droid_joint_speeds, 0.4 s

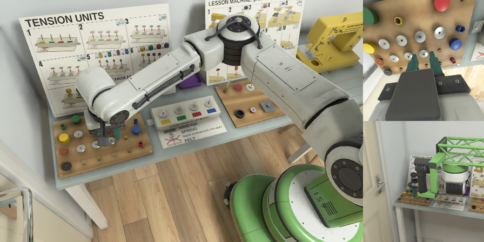R joints 84 87 -103 103 84 -78 108, 743 -347 36, 0 0 -100, -100 -4 0, 32. Torso joints 371. Base. Camera 722 42 704, -26 -49 -83, -95 30 12

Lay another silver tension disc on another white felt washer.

[0.00, -0.06, -0.05, -0.03, -0.07, 0.04, -0.01, 0.66, 0.000, 0.000, 0.000, 0.000]
